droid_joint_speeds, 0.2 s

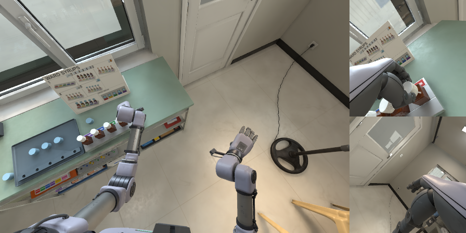R joints -26 7 135 139 58 -140, 390 -304 244, 37 -38 -85, 75 -42 51, 96, tips 15 -12 123, 26 105 124, 5 106 125, -16 106 122, -40 102 103. L joints 8 -2 85 -26 -65 42, 519 316 132, -1 0 -100, -80 -60 1, 25, tips 16 -27 124, 22 -67 125, 5 -68 125, -12 -41 59, -27 -38 54. Torso joints 609. Base. Camera 216 6 916, 36 4 -93, 10 -99 0

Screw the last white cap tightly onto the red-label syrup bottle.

[0.00, 0.00, 0.00, 0.00, 0.00, 0.00, 0.00, 0.000, 0.000, 0.000, 0.000, 0.000, 0.000, 0.000, 0.000, 0.000, 0.000, 0.000, 0.000, 0.000, 0.000, 0.000, -0.16, 0.49, 0.44, 1.74, 0.23, -2.24, 0.89, 0.000, 0.000, 0.000, 0.000, 0.000, 0.000, 0.000, 0.000, 0.000, 0.000, -0.004, -0.011, 0.000, -0.003, -0.005, 0.000, 0.000, 0.000, 0.00]
